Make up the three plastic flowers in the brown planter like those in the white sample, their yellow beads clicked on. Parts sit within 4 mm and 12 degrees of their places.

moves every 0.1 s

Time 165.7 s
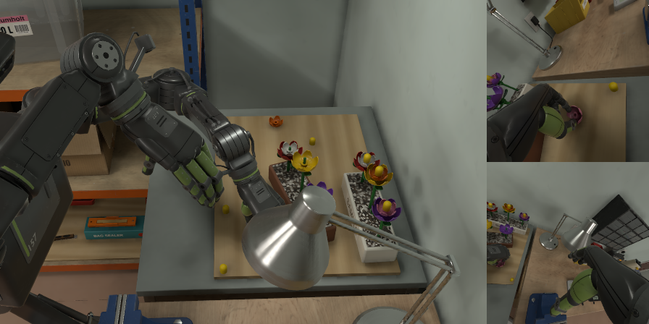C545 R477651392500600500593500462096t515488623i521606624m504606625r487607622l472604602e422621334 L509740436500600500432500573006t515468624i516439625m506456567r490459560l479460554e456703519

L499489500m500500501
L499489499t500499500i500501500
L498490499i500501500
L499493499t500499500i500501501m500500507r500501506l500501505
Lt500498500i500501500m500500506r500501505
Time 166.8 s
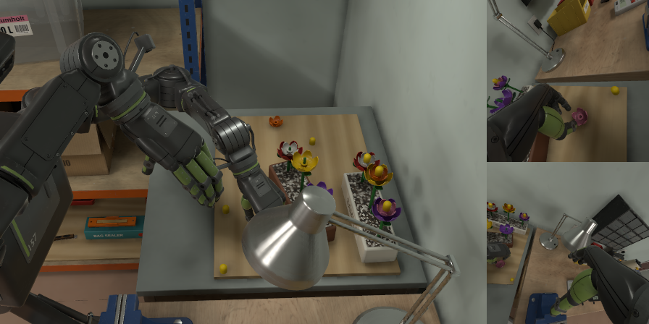C545 R477651392500600500593500462096t515488623i521606624m504606625r487607622l472604602e422621334 L509735437500600500432500573017t515476625i515431626m506456574r490460566l479461559e457702519

Lt500510500
hold
hold
hold
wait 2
L499501499500501500500
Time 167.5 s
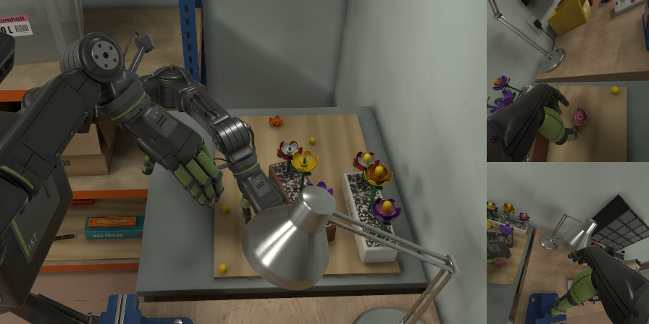C545 R477651392500600500593500462096t515488623i521606624m504606625r487607622l472604602e422621334 L509735437500600500432500574032t515486625i515421625m506456574r490460566l479461559e457702519

L499503499500502500500
L499507499500503500500
L499511500500503500500
L499511500500502500500
L499508499500501500500
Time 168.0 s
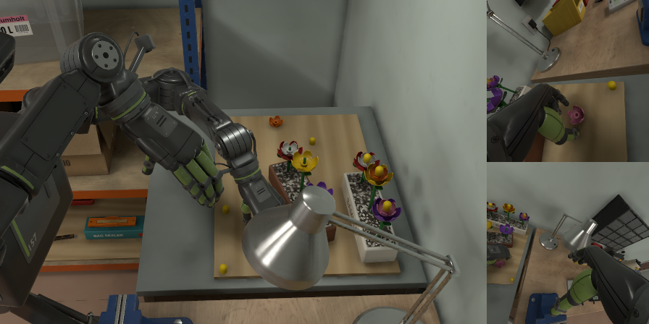C545 R477651392500600500593500462096t515488623i521606624m504606625r487607622l472604602e422621334 L510740436500600500435500576032t515486625i515421625m506456574r490460566l479461559e456704519

L499504499
hold
hold
Lt500490500i500508500
Lt500486500i500512500
Lt500487500i500512500
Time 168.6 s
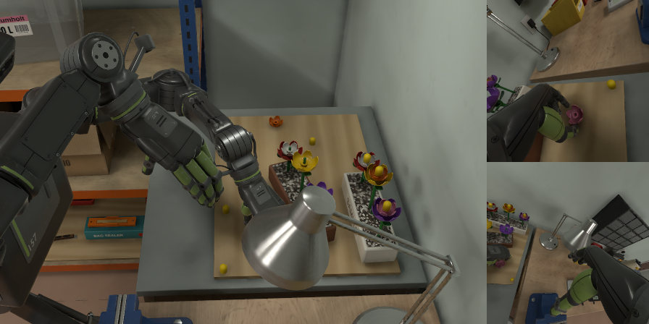C545 R477651392500600500593500462096t515488623i521606624m504606625r487607622l472604602e422621334 L510741436500600500436500577021t515478625i515427625m506456574r490460566l479461559e456704519

Lt500489500i501512500
Lt500499499i501502499
Lt501496498i501504498m500500497r500500498l500500498
Lr500500497
Lt501493498i500507499m500500497l501500497
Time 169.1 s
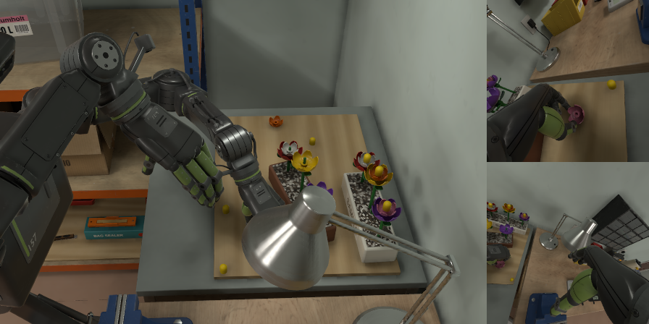C545 R477651392500600500593500462096t515488623i521606624m504606625r487607622l472604602e422621334 L510741436500600500436500577012t515472624i516433624m507456572r490460564l478461558e456704519

Lt500495499m500500497r500500497
Lt500497500i500503500m500500497l501499498
Lm500500497r499499498l500499498
Lt499515501i499487501m499499503r500500502l500500502
Lt499517501i499484501
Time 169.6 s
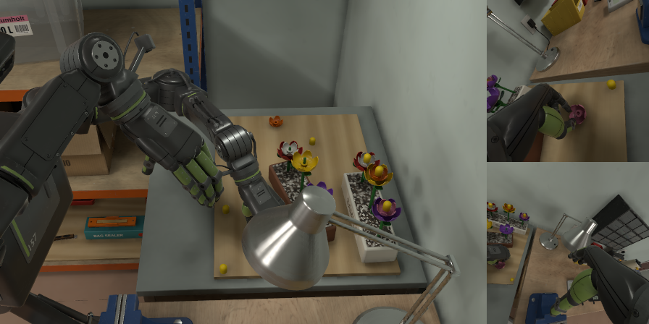C545 R477651392500600500593500462096t515488623i521606624m504606625r487607622l472604602e422621334 L510741436500600500436500577009t515470623i515435624m506456569r490459561l479460555e456704519

Lt500514501r500500502
Lm500500502r500500502l500500502
hold
Lr500500502l500500502
L499498500t500502500i500498500m500501501
L499494500
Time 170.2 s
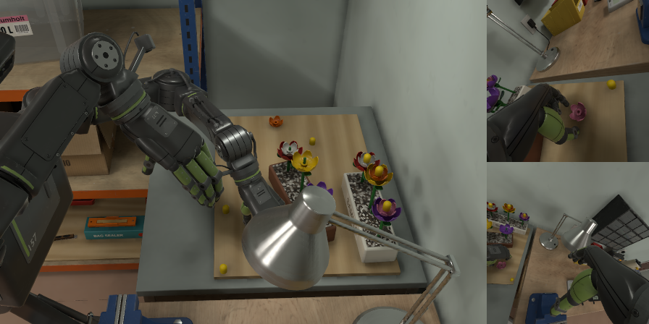C545 R477651392500600500593500462096t515488623i521606624m504606625r487607622l472604602e422621334 L510741436500600500436500577030t515484624i515422625m506456573r490460565l479461559e456704519

L499490499500499500500m500501501
L499488498500497500500m500500501
L498488497500493500500
L497490496500488500500
L497492496500484500500
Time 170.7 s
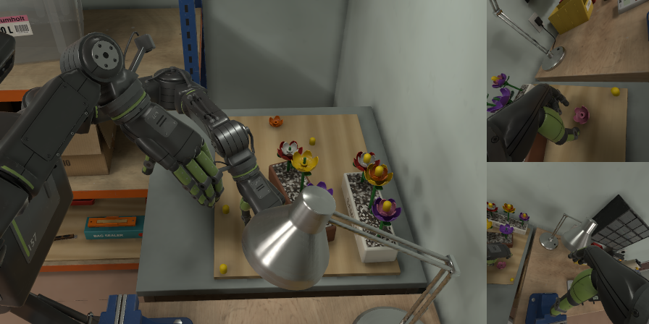C545 R477651392500600500593500462096t515488623i521606624m504606625r487607622l472604602e422621334 L509737436500600500430500571032t515486624i515421625m506456574r490460566l479461560e457703518

L497494496500483499500
L497495496500482499500
L497495496500482500500
L497495496500483500500
L497495496500486500500
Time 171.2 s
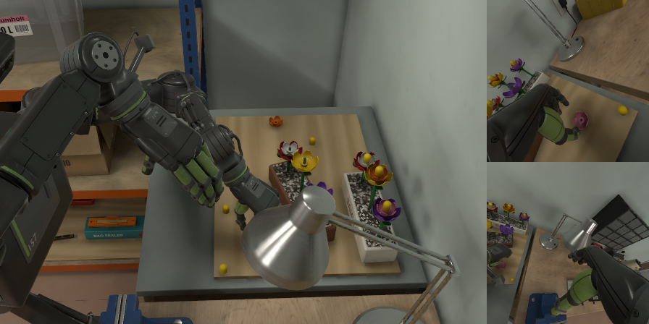C545 R477651392500600500593500462096t515488623i521606624m504606625r487607622l472604602e422621334 L508734434500600500410501543032t515486624i515421625m506456574r490460566l479461560e460703514

L497496496500489500500
L497496497500493500500
L498497498500495500500e503496497
hold
hold
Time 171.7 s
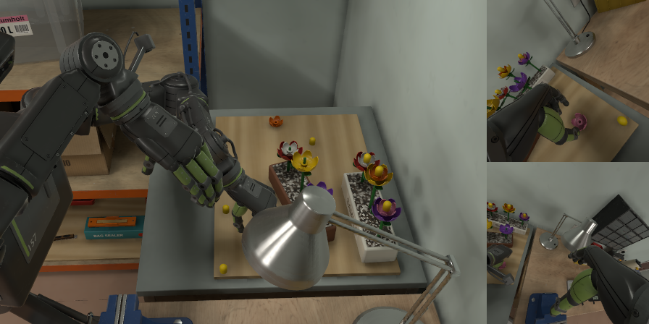C545 R477651392500600500593500462096t515488623i521606624m504606625r487607622l472604602e422621334 L508733433500600499405501530032t515486624i515421625m506456574r490460566l479461560e462702512

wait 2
Lt500504500i501494501m500500506
Lt500513501i504485501m499492527
Lt500521500i506482501m499465546
Lt500521498i506483499m500450541
Li505489498m501452520
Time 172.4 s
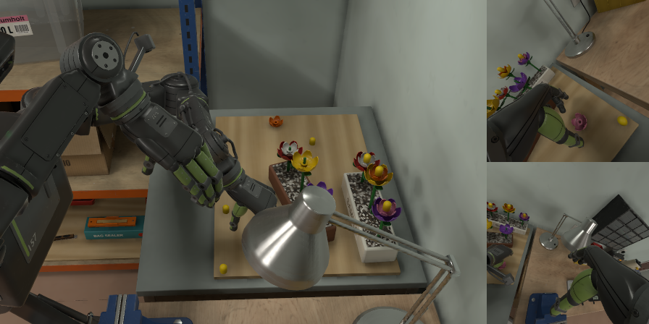C545 R477651392500600500593500462096t515488623i521606624m504606625r487607622l472604602e422621334 L508733433500600499405501531078t515506625i521400626m505425622r490460566l479461560e462702512

Li503494498m501469503
Lm501485499
Lt500501500
hold
hold
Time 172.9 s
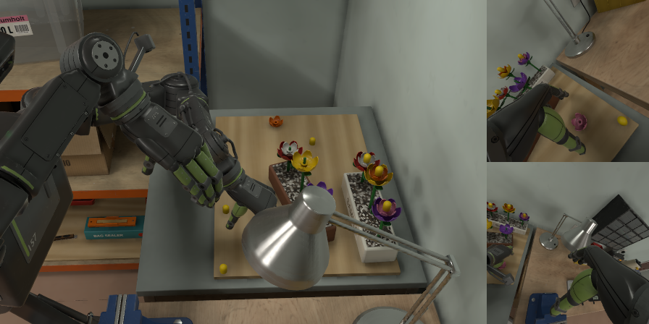C545 R477651392500600500593500462096t515488623i521606624m504606625r487607622l472604602e422621334 L508733433500600499405501531096t515512623i523397625m506394625r490460566l479461560e462702512

Lt500489501i500509500m500511500
Li500510500m500513500
Lt500486500i500510499m500512500
Lt500488500i501510499m500512500
Lt500486500i501512500m500512500
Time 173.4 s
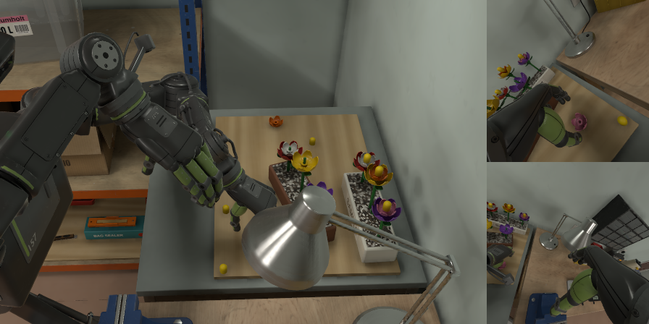C545 R477651392500600500593500462096t515488623i521606624m504606625r487607622l472604602e422621334 L508733433500600499405501531066t515494624i524413625m506412625r490460566l479461560e462702512

Lt500493500i500506500m500511500
Lt500495500i500505500m500505500
Li500502500m500501500
Lt501494500i500504500m500501500r500500498l500500498
Lt500499500i500501500r500500501l500501500
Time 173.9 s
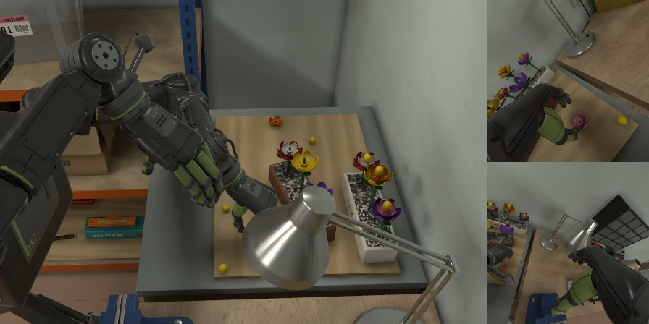C545 R477651392500600500593500462096t515488623i521606624m504606625r487607622l472604602e422621334 L508733433500600499405501531049t515485624i524421625m506420625r490460565l479461559e462702512

Lt500495500i500503500m500504500r500500499l500500499
Lt500501500i500500501m500501500r500500501l500500501
Li500499500m500499500
Li500499500
Lm500499500
L498501500
L497506501
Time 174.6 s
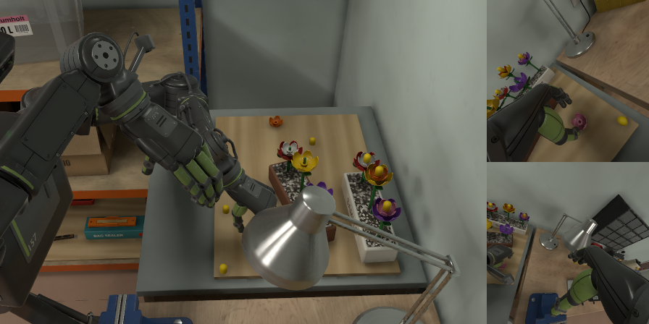C545 R477651392500600500593500462096t515488623i521606624m504606625r487607622l472604602e422621334 L508733433500600499405501531050t515485624i524421625m506421625r490460566l478461560e462702512

L497511501501499500500
L497515501
L497515500
L498511500500499500500
L498506500
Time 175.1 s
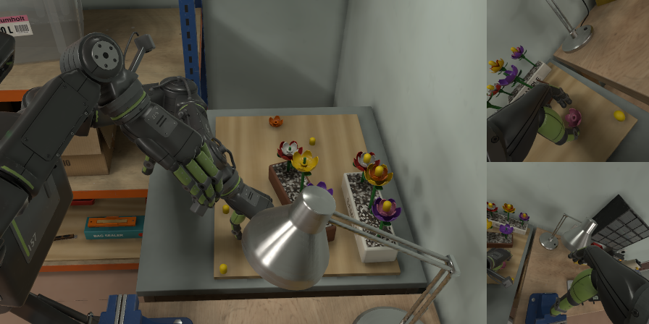C545 R477651392500600500593500462096t515488623i521606624m504606625r487607622l472604602e422621334 L507740434500600500404500529050t515485624i524421625m506421625r490460566l478461560e460705512

L499502500500500500500
hold
hold
Lt500489500i500511500m500511500
Lt500488500i500512500m500512500
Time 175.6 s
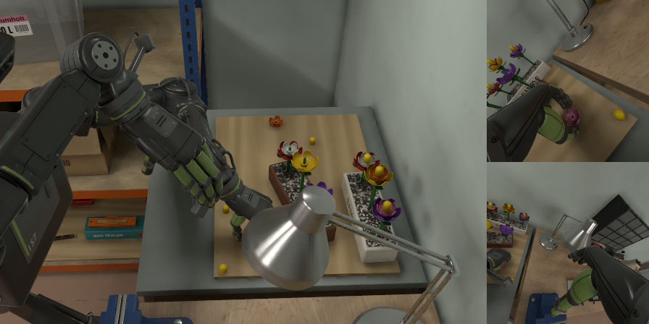C545 R477651392500600500593500462096t515488623i521606624m504606625r487607622l472604602e422621334 L507741434500600500404500529038t515480624i524427626m506427625r490460566l478461560e460706513

Lt500489500i500513500m500512500
Lt500490500i500513500m500512500
Lt500490500i500499500m500511500
Lt500503500m500506500
Lt500499499i499505499m500501499
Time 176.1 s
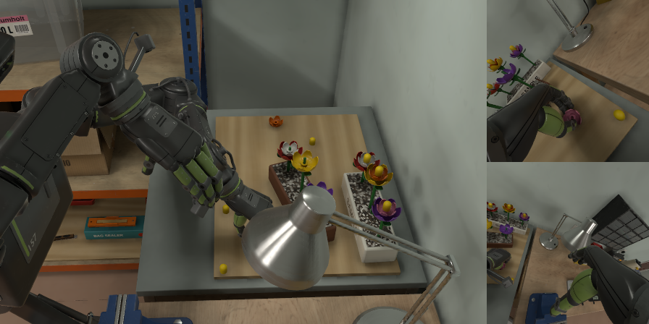C545 R477651392500600500593500462096t515488623i521606624m504606625r487607622l472604602e422621334 L507741434500600500404500529018t515471625i524433626m506442626r490460566l478461560e460706513

Lt500496499i499511499m500501499r500500498l501500498
Lm500501499r500500497
Lt500499500i500503500m500501500r500500501l500500501
Lt500499500i500499500r500500502l500500501
Lt501496499i500501499m500502499r499500499l500500499
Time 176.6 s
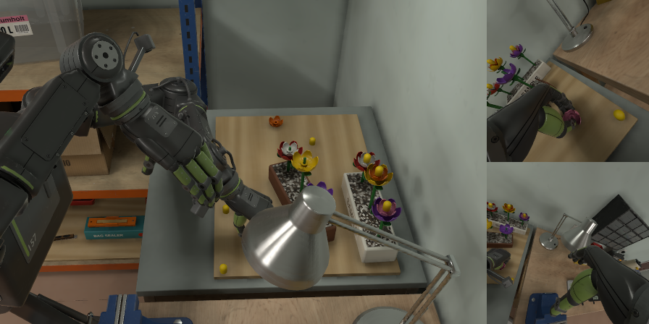C545 R477651392500600500593500462096t515488623i521606624m504606625r487607622l472604602e422621334 L507741434500600500404500529010t515467624i523442625m506442625r490460566l479461559e460706513

hold
Lt500498500i500501500m500501500r500500499l500500499
Lt500501500i500500501m500499500r501500502l500500501
Lt500503500i500498500m500497500l500500502
Lt500505500i500496500m500495500
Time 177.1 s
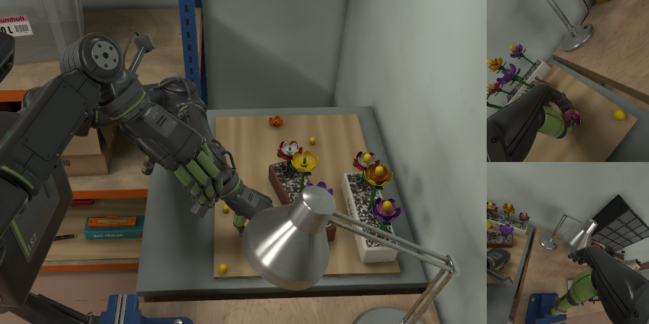C545 R477651392500600500593500462096t515488623i521606624m504606625r487607622l472604602e422621334 L507741434500600500404500529012t515469624i524442625m506441624r491460565l478461559e460706513

Lt500510500i500488500m500489500
Lt500517500i500480500m500481500
Lt500513500m500485501r499500500
hold
Lm500497500
